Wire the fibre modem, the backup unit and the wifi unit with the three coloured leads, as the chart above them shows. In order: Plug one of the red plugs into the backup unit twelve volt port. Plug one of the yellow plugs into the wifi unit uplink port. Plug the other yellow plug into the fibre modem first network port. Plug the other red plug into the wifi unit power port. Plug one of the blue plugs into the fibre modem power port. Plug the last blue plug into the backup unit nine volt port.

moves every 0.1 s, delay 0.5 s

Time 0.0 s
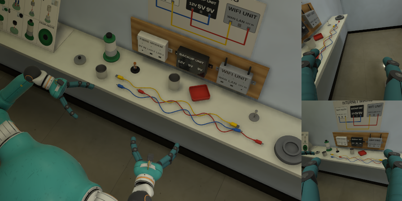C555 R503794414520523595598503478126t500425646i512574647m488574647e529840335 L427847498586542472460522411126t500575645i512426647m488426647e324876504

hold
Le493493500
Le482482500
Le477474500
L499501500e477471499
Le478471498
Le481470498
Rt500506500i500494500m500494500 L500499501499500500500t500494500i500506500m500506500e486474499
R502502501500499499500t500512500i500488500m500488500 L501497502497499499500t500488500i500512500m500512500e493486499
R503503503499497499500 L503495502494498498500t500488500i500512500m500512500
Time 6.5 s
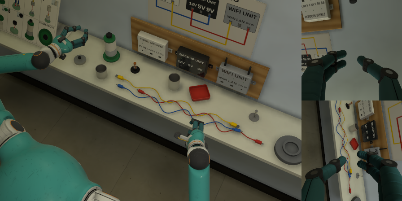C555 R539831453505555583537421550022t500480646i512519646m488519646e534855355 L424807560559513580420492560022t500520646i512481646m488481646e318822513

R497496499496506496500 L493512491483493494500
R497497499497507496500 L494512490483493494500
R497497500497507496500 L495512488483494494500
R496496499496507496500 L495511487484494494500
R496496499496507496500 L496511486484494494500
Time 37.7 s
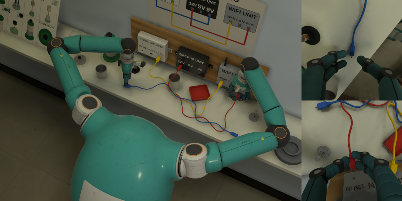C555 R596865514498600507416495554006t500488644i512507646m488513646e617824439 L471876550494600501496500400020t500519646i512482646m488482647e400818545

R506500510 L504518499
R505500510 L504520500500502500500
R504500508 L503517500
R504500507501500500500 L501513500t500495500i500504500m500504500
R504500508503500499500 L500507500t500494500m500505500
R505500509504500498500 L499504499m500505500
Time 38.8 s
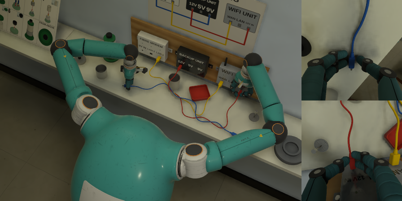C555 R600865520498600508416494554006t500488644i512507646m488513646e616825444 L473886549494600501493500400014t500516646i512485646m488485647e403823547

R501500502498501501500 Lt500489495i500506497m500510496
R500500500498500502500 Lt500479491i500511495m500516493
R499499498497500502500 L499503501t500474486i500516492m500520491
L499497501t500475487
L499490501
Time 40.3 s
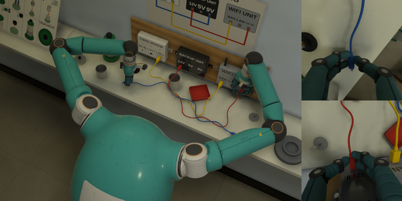C555 R600865521496600506416494554006t500488644i512507646m488513646e615825446 L473880550495600501493500400005t500511645i512489646m488488647e402820547

R500494499t500492502i500513501m500506501 L503488506500517500500
R500488497501501499500t500493502i500508502 L503488508500518500500
R499481492501504499500t500498501i500503501e501487494 L503487509500519500500
R498478487501508499500m500501500 L503487508500519500500
R498481483500512499500m500499500 L502488508501519500500
R498487480499516500500m500499500 L502490507500519500500
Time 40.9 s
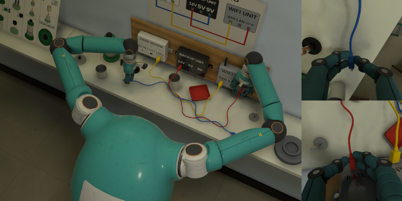C555 R600864521496600506416494554016t500483644i512514646m488517646e615825446 L474877552495600502475500403005t500511645i512489646m488488647e403820547

R498488480500517500500 L503490508500519500500
R498489480500518500500 L503492508500519500500
R498490480499518500500 L503495507500519500500
R499491481499518500500 L503497507500519500500
R500495483500517500500 L502497508500518500500
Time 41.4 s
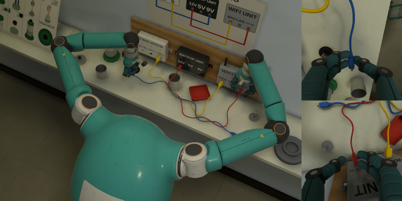C555 R599855514499600507425495566023t500479646i512520647m488520647e616819440 L476870556496600504442501418005t500511645i512489646m488488647e404817547

R500497483500517500500 L502497508500519499500
R501499484499518500500 L503497507500519499500
R502500484499518500500 L503497507500518500500
R502500484499517500500 L503497508500519500500e502498500
R502500484499517500500 L502497508500519500500e501498500
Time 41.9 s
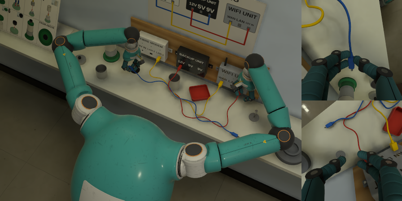C555 R598849504502600507452495587023t500479646i512520647m488519647e618816431 L477867560498600505417501445005t500511645i512489646m488488647e405818548

R501500485499518499500 L502497507500519500500e501498500
R501500485499518499500 L502497507500519500500e503499501
R501502485499517500500 L503496508500518499500
R500506485499517500500 L503497508499519500500
R497516487499517500500 L503498508499519500500
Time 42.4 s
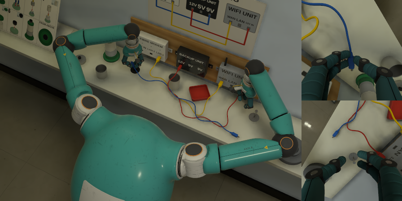C555 R599849495505600506483495598023t500479646i512520647m488519647e618814423 L479865565501600506403502478005t500511645i512489646m488488647e406818548

R493526489500517500500 L503499509500519500500
R491534491500515500500 L503500509500519500500
R490537493500513500500 L503500509500518500500
R489538494499512500500e501505498 L503500508500517500500
R489535495499511500500 L503500507500516500500
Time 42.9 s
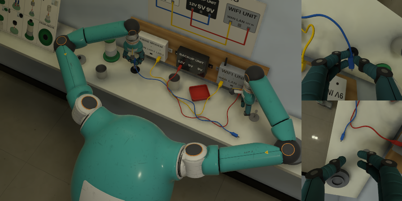C555 R599851486507600502517496598023t500479646i512520647m488519647e618813415 L480863569503600504401503514005t500511645i512489646m488488647e408818549

R492526497500508501500 L502500506500512499500
R495516498500505501500 L501500504500507499500
R498507498500503500500
R499502499
hold
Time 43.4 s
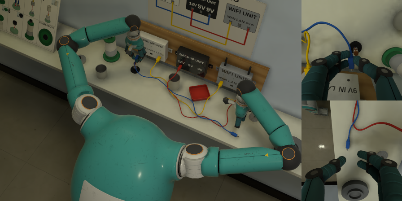C555 R594870482508600499543497590023t500479646i512520647m488519647e619816413 L482863573505600503412503547005t500511645i512489646m488488647e410819550

hold
R500503501500501500500t500502500i500499500m500499500
R499508502500502500500t500501500
R498515502500505500500
R497520503500506500500
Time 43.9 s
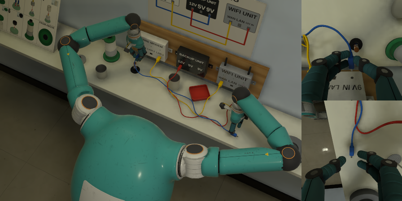C555 R592876481507600499549497587023t500479646i512520647m488519647e619817413 L483863575506600502416504555005t500511645i512489646m488488647e410820550

R497519503500505500500
R498516501500503500500
R499512501
R500509500t500505500i500495500m500496500
R501506500t500506500m500495500
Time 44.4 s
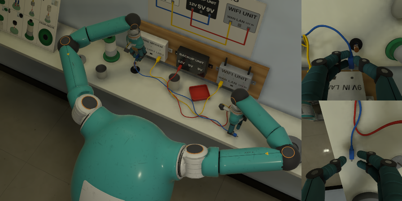C555 R591882482507600499554497584021t500481646i512519647m488518647e619820415 L483863575506600502416504555005t500511645i512489646m488488647e410820550

R501504500i500494500m500495500
R501505501t500506500i500494500m500495500 L503501505499501500500
Rt500506500i500494500m500495500 L505501509498501500500
Rt500506500i500494500m500495500 L506501511
Rt500502500i500494500m500499500 L506500511
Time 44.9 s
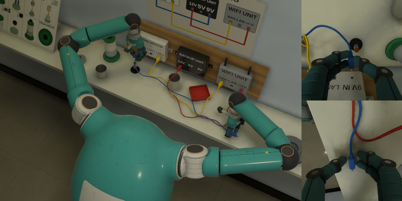C555 R590888482507600498556498582017t500482646i512516647m488516647e620822416 L483863575506600503416504555005t500511645i512489646m488488647e410820550

Rt500504498i500498499m500498499 L505500510
Rt500513494i500493496m500492496 L505501508501500499500
Rt500522489i500487493m500485493 L505501508503500499500
R501504500t500527487i500482491m500481491 L505500509504500499500
R501497500t500525487 L505500510504500498500
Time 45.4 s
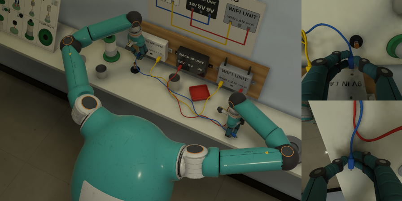C555 R590888482506600498556498583009t500484647i512509647m488511647e620822416 L485863579506600501417505555005t500511645i512489646m488488647e414820551

R501491500 L505501511
R500485501 L504501509502500498500
R500485501
R501492502 L503501505500499500500
L502500502498499501500
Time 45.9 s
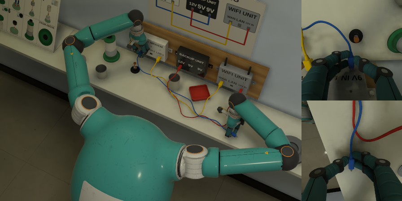C555 R590888482507600498557498582006t500487645i512509646m488511646e620822416 L486863582508600504417504556005t500511645i512489646m488488647e415821551

L500500500497500501500
L500500498498500501500
L500500498499500501500
hold
hold
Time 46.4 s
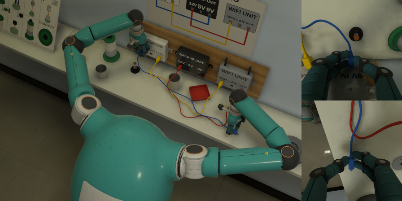C555 R590882482507600498557497582006t500487645i512509646m488511646e619820416 L487863582507600503417504556005t500511645i512489646m488488647e416821552

R499494499500498500500 L500500499499500500500t500480489i500514493m500518491
R499488498500495500500 Lt500491495i500506497m500508495
R498478498500491500500 L500500500t500505500i500495500m500497499
R497469497500487500500 L500499500t500509501i500492501m500493500
R496463497500484500500 L499494499t500510501i500491501m500493500
